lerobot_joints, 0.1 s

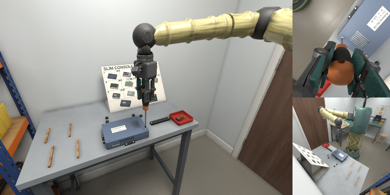R joints 111 59 69 115 99 85 -31, 660 -293 224, -2 -1 -100, 99 -10 -2, 30. Torso joints 665. Base. Camera 329 110 472, 57 -70 -44, -77 -63 1
{"j1.pos": 110.9, "j2.pos": 59.3, "j3.pos": 69.5, "j4.pos": 115.2, "j5.pos": 98.7, "j6.pos": 84.7, "j7.pos": -30.7, "grip.pos": 27, "t1.pos": 664.6, "forward.pos": 0.0, "left.pos": 0.0, "turn_left.pos": 0.0}

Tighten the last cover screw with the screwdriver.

{"j1.pos": 110.8, "j2.pos": 59.2, "j3.pos": 69.6, "j4.pos": 115.2, "j5.pos": 98.2, "j6.pos": 84.7, "j7.pos": -56.5, "grip.pos": 19, "t1.pos": 664.7, "forward.pos": 0.0, "left.pos": 0.0, "turn_left.pos": 0.0}
